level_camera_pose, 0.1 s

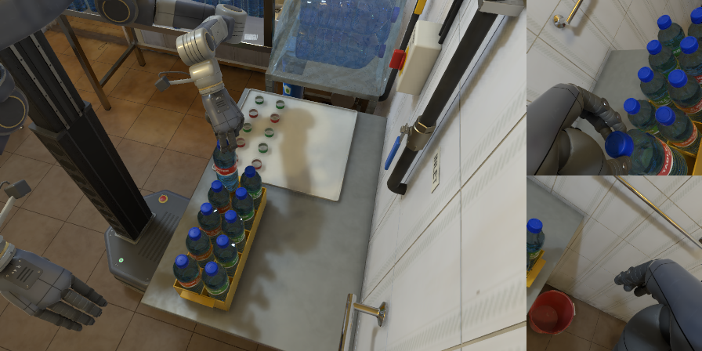R -346 638 181, 0 100 0, 92 0 -40, 96, tips 15 -12 123, 21 106 124, 4 106 125, -13 107 122, -28 104 102. L -107 691 568, 0 100 0, -52 0 85, 22, tips 14 -28 124, 24 -64 126, 6 -64 125, -10 -42 56, -22 -41 51. Base. Camera 995, -1 83 56, 100 1 0
R413659295500600500592500460096t500500500i500500500m500500500r500500500l500500500 L473673392500600500448500585022t500500500i500500500m500500500r500500500l500500500 B500500500

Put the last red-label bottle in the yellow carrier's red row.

L473675392500600500448500585006t503471489i497518493m500513494r500501500l501501500
